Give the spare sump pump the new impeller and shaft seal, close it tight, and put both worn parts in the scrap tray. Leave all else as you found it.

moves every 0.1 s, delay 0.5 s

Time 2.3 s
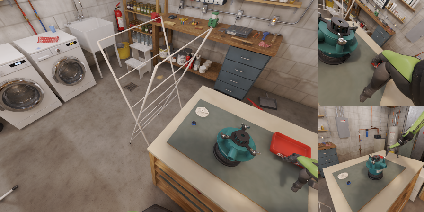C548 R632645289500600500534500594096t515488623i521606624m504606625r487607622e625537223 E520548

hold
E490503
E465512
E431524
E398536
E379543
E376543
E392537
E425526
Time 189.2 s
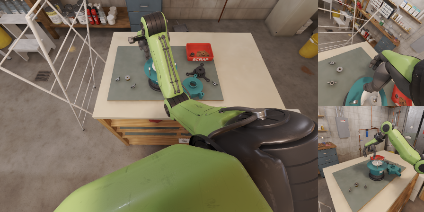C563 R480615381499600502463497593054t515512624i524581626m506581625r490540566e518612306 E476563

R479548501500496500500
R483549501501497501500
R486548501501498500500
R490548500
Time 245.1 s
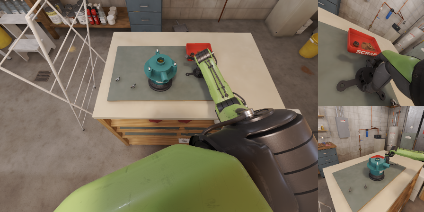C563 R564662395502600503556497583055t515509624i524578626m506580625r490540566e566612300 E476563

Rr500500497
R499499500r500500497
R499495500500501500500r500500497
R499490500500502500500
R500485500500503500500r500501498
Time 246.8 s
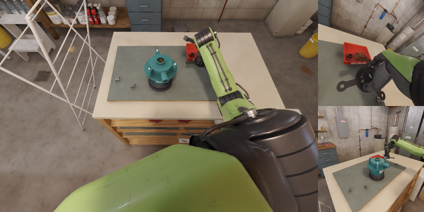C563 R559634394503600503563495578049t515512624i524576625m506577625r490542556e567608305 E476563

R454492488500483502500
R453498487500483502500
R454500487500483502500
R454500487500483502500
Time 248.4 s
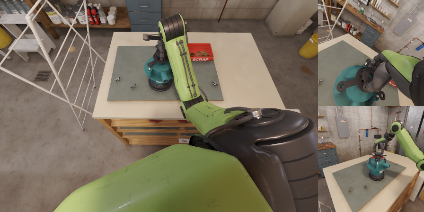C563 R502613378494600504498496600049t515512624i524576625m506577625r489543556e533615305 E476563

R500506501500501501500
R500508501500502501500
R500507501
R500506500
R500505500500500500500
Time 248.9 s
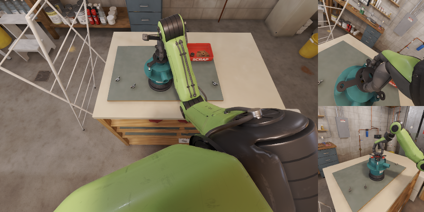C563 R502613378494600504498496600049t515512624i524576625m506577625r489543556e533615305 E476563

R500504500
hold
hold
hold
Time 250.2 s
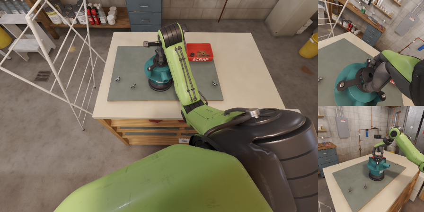C563 R502620379494600503497497600049t516512624i524576625m506576625r489543556e534618302 E476563

Rt500508499i500496499m500496499
Rt500499500i500501500m500501500
Rt500498500i500502500m500502500
R499498500t500498500i500503500m500503500
R499490500t500497500i500504500m500504500
R502481499500501500500t499496500i500507500m500506500r500498504
R513480498500506500500t499499500m500505500r500499505
R526484498500511500500r500500506
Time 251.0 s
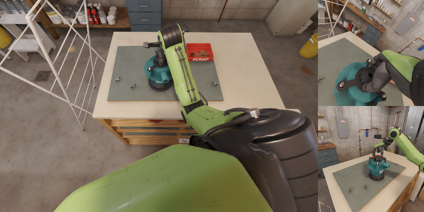C563 R502621379495600503497497600053t517510624i524578625m506578625r489543556e534618301 E476563

R536492498500515500500t499502500r501499506
R540498497500517499500
R541500497499517499500r500499503
R540500497499517499500
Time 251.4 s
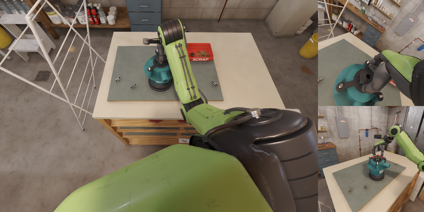C563 R503616378495600503498497600062t516506624i524584625m507583625r489542558e534617303 E476563

R539502497500518499500
R538503497500518499500
R538508497499518499500
R537513498499518499500
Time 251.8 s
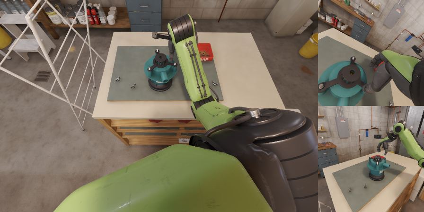C563 R517613377496600504520497598062t515508624i524586625m507585625r490541565e543615305 E476563

R537523497500517499500
R538529497500517499500
R538534497499517499500
R538535497499517499500
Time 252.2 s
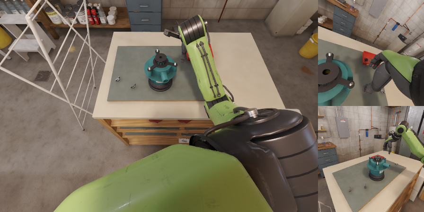C563 R534614376498600505544497590062t515508624i524586625m507585625r490541566e556613305 E476563

R537535497500517499500
R537535497500517499500
R537535497500517499500
R538535497500517499500
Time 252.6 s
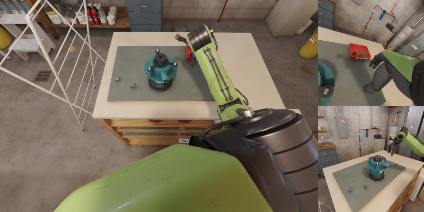C563 R549624375500600504566497575062t515508624i524586625m507585625r490541566e568612300 E476563

R537534497499516499500
R536533498499515499500
R531529498500513500500
R524522498500511500500
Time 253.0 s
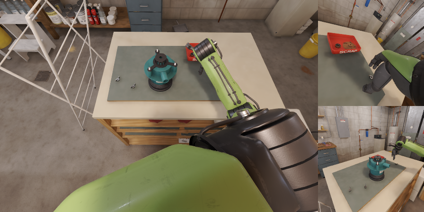C563 R565639374502600503582497557062t515508624i524586625m507585625r490541566e576611294 E476563

R513512498
R504504499500502500500
hold
R500499499
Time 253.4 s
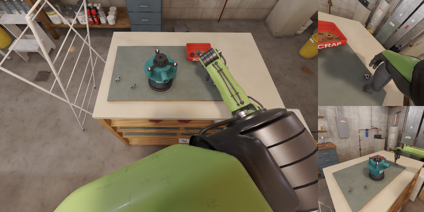C563 R580654373503600501593497537062t515508624i524586625m507585625r490541566e579611292 E476563

R500500499500499500500t500504500i499496500m500496500
R501507500500496500500t500505500i499495500m500495500
R502514500500492500500t500505500i500495500m500495500
R501516500500492500500t500504500i500495500m500495500
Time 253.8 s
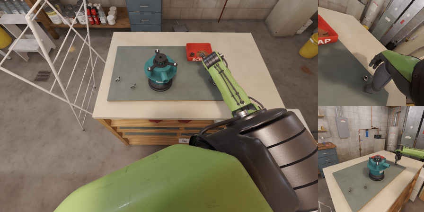C563 R585659373503600501595497530062t515508624i524586625m507585625r490541566e579610292 E476563

R500512500500493500500t500504500i500495500m500495500
R500507500500495500500t500504500i500495500m500495500
R500504500t500504500i500495500m500495500
R500502500500499500500t500504500i500495500m500495500
R500501500500499500500t499504500i500495500m500495500
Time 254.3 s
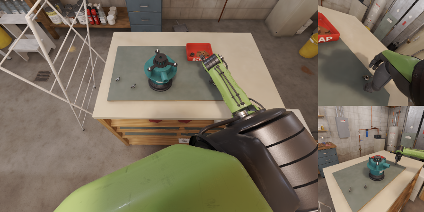C563 R585661373503600501594496535053t515512624i524581625m507581625r490541566e579611291 E476563

R500501500t499504500i500495500m500495500
Rt500504500i500495500m500495500
Rt500505500i500495500m500495500
Rt500505500i500495500m500495500
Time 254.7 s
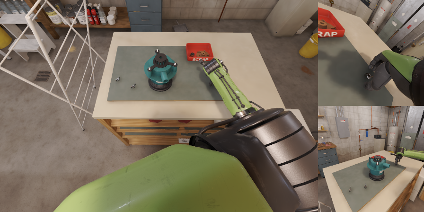C563 R585665373503600501591497542042t516517624i524575625m506574625r490541566e580612289 E476563

Rt500505500i500495500m500495500
Rt500506500i500495500m500495500
Rt500506500i500495500m500495500
Rt500507500i500495500m500495500
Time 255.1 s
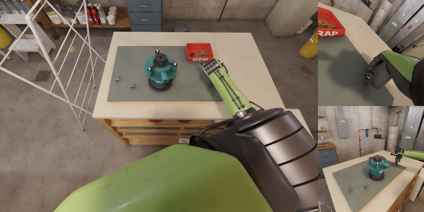C563 R585666373503600501590497542032t515521625i524568625m506568625r490541566e580612289 E476563

Rt500507500i500494500m500495500
Rt500507499i500494500m500495500
Rt500503499i500494500m500500499
Rt501508498i499498499m500498499
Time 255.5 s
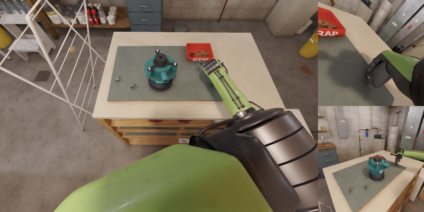C563 R585666373503600501591497542021t515526625i524562626m506561625r490541566e580612289 E476563

Rt501515496i499496497m499495497r500500498
Rt502521493i498493496m499491496r500500497
Rt502521493i498491496m499491496
Rt502519494r500500497
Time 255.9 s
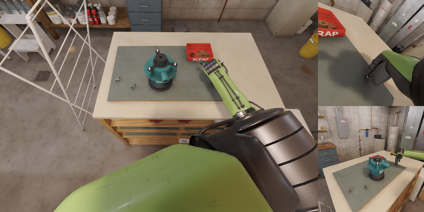C563 R585665373503600501591497542011t515530625i524556626m507557626r490541566e580612289 E476563

Rm500490496r500500497
hold
Rr500501497
R500496500500502500500
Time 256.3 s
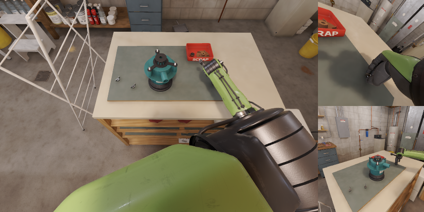C563 R585666373503600501591497542009t515532625i524555625m506557625r490541564e580612289 E476563

R500490500500505500500
R499484500501509500500r500501498
R498480500501510500500
R490474500500504499500
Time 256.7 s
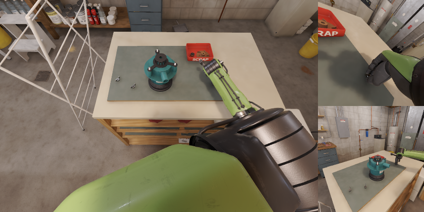C563 R585666373503600501591497542008t515532625i524555625m507556625r490541560e580612289 E476563

R481469500499496499500
R471465500500488499500
R464464500500484500500
R461465500499482500500
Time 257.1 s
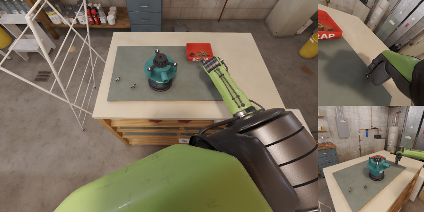C563 R585662373503600501593496536008t515532625i524555625m507556626r490542558e580611290 E476563

R460465500499481500500
R461466500500481500500
R461466501500482501500
R462466500500482501500
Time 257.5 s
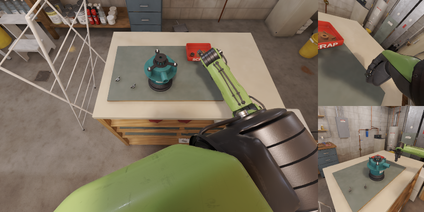C563 R578650373504600502592495539008t515532625i524555625m507556626r490542557e580610292 E476563

R461466500500481500500
R462467500499481500500
R462469501499482500500
R463475501500482501500
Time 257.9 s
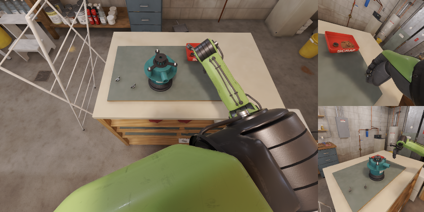C563 R562635372504600502578495562008t515532625i524555625m507556626r490542557e576611294 E476563

R463482500500482501500
R463490499500482501500
R464495500500482500500
R467498500500483500500
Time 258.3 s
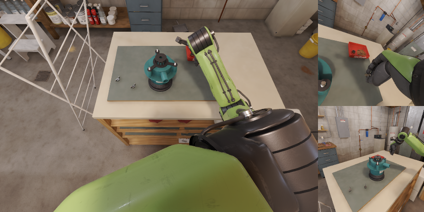C563 R547621373503600503559496581008t515532625i524555625m507556626r490542557e568612300 E476563

R471499500500486500500
R482500500500492501500
R493500500
hold
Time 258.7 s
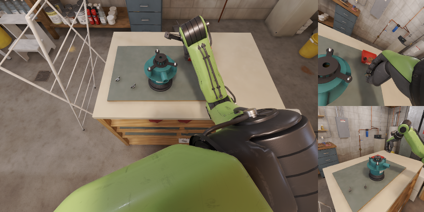C563 R531612373501600503536496593008t515532625i524555625m507557626r490542557e556614304 E476563

hold
hold
hold
R499501500t501518494m499490495r500501499
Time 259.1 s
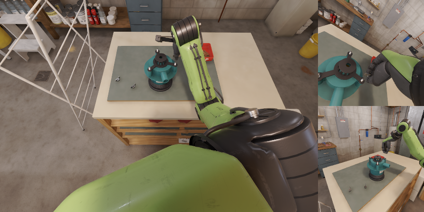C563 R520612373501600504517496599008t515532625i524555625m507556626r490542557e548615304 E476563

hold
R500501499
hold
R500500500
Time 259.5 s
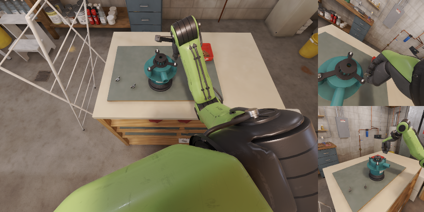C563 R520612373500600504517496599008t515532625i524555625m507557626r490542557e547616304 E476563

hold
R500503500
R501510499
R501515499500499500500
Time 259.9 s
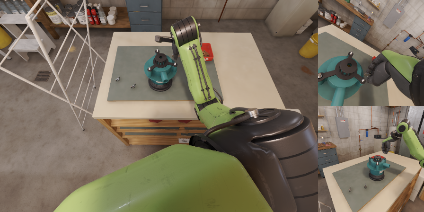C563 R520612372500600504517496599008t515532625i524555625m507556625r490543556e547616304 E476563

R501515499
R500512500
R499508500500499500500
R499507500
R500506500
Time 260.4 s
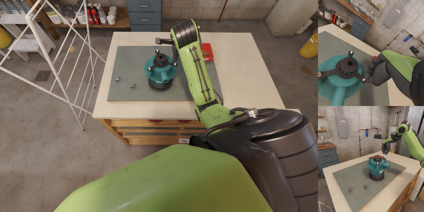C563 R520615372500600504517496599008t515532625i524555625m507556625r490543556e548616302 E476563

R500504500
hold
hold
hold
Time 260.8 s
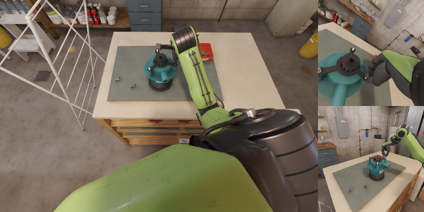C563 R520620372500600504515496599008t515532625i524555625m507556625r490543556e549618299 E476563

R500502499
R500504499
hold
Rm499489494
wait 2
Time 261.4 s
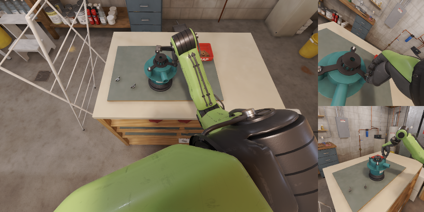C563 R520621372500600504515496599008t515532625i524555625m507556625r490543556e549619298 E476563

Rt500509498i499496499m499494498
R499501499499500500500t500501500i499500500m500500501
Rt500499500i500501500m500501500
R500499500500500500500t500497500i500502500m500503500
R500490500t500496499i500503499m500503499
R498480500t500493499i500510499m500509499r500499502
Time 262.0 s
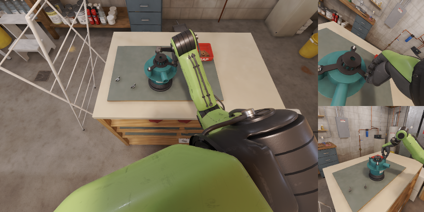C563 R520622372500600504515496599008t515532625i524555625m507557625r490543556e550619298 E476563

R488477501500496500500t500488500i500517500m500515500r500499505
R476480502500491500500t500491500i500514500r500499505
R464488504500486501500t500495500r500499505
R458495504500483501500t500499500i500501500r500499505
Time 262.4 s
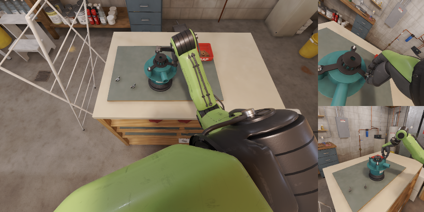C563 R520622372500600503515497599014t515530625i524558626m507559626r490543556e549619298 E476563

R455500504500482500500r500499504
R454500505500482500500r500499503
R451500505500482501500
R449500505500482501500
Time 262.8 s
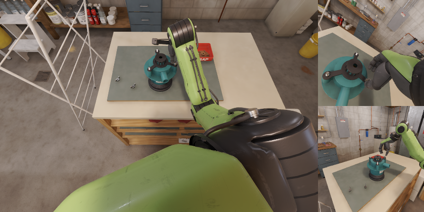C563 R514613373500600503507497600039t515519624i524574625m507574625r490542561e544617303 E476563

R448500504500482501500
R447501504501482501500
R447505505501483501500
R449512505500485500500
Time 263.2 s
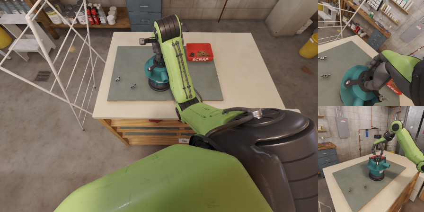C563 R495613375499600503480497598041t515519624i524574625m507575626r490541566e529616304 E476563

R455524504500488500500
R461534503500490500500
R467542502501492500500
R472545502501494501500
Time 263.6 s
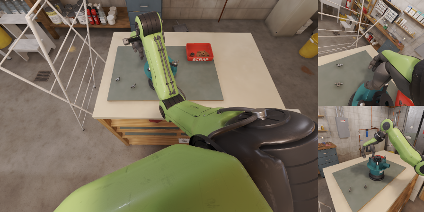C563 R473613377497600502456497590040t515519624i524574625m507575626r490540566e513612304 E476563

R474548502500495500500
R475547502500496500500
R475547502501496500500
R476546502501497500500
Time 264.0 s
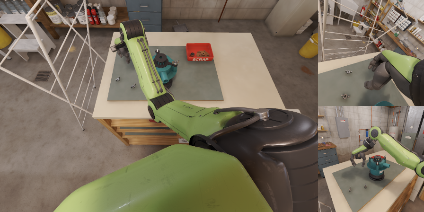C563 R455624379498600501441497580040t515519624i524574625m507575626r490540566e503609303 E476563

R480539502501498500500
R485530502501498500500
R492518501
hold
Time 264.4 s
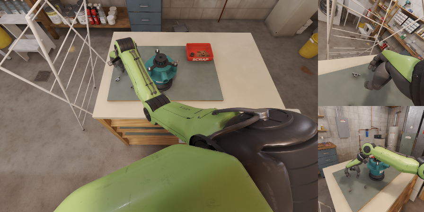C563 R444643380498600502435497576040t515519624i524574625m507575626r490540566e499608301 E476563

hold
hold
hold
hold
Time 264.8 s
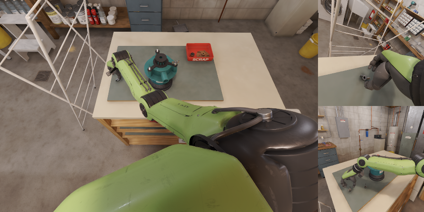C563 R436658381498600502432497573040t515519624i524574625m507575626r490540566e496604303 E476563

hold
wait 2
R499508501500501500500t500505500i499495500m500494500
R498516502
R499516501t500505500i500495500m500494500
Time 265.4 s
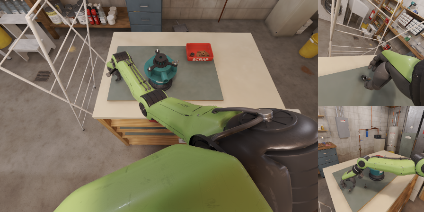C563 R436658381498600503432497573040t515519624i524574625m507575626r490540566e496604303 E476563

R500512501500501500500t500505500i500495500m500494500
R500508500t500504500i500495500m500494500
Rt500505500i500495500m500494500
R500501500t500505500i500495500m500494500
R500501500t500505500i500495500m500494500
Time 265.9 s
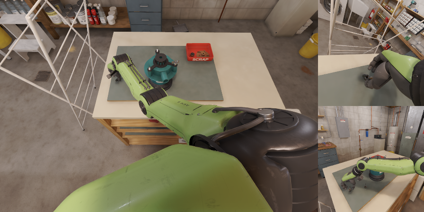C563 R435663381498600503432497574031t515523624i523570625m507570626r490540566e496602305 E476563

R500502500t500505500i500495500m500494500
Rt500506500i500495500m500494500
Rt500502499i500495500m499499499
Rt500504499i500498500m499497499
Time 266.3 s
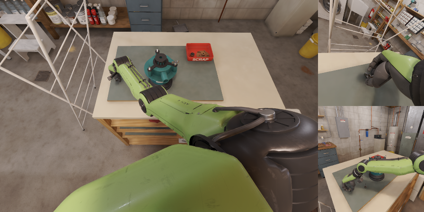C563 R435665381498600502433497574019t515528625i524564625m507562626r490540566e495601306 E476563

Rt501511497i499497499m499495498r500500499
Rt501517495i499495498m500492497r500500497
Rt502522493i498493497m500491496
Ri498492497r500500497
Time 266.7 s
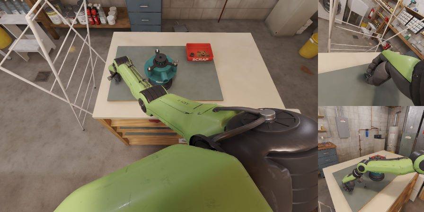C563 R435665382498600503433497574012t515530625i524558626m507557626r490540566e495601306 E476563

Rt501520494r500500497
hold
R499501500r500501497
R499497500
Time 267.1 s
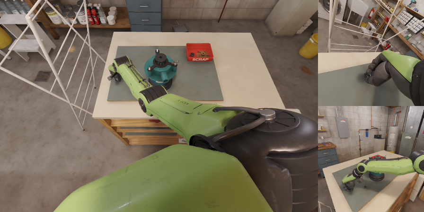C563 R435665382498600502433497574009t515532625i524557626m506556626r490540564e495601306 E476563

R500492500m499490495r500501497
R500486500500499500500
R501480500
R505473501500500500500r500501498
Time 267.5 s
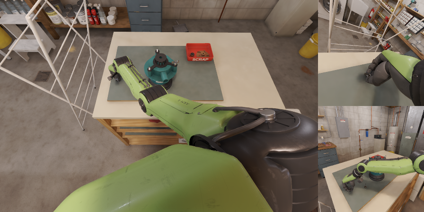C563 R435665382498600502433497574009t515532625i523557626m507556626r490541561e495601306 E476563

R512467502500502500500
R520462505500504500500
R525459506500505500500
R527457507500506500500
